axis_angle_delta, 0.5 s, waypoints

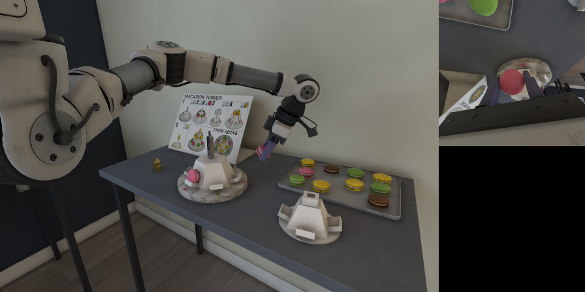R 762 -178 970, 4 46 -89, -98 -14 -12, 47. Base. Camera 104 -311 1225, 87 38 -32, 39 -92 -5

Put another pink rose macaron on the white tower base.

position: -3.0 7.9 -1.4; rotation: 0.90 0.39 -0.21 19.2; gripper: 4.1
base: 0.1 0.0 0.0
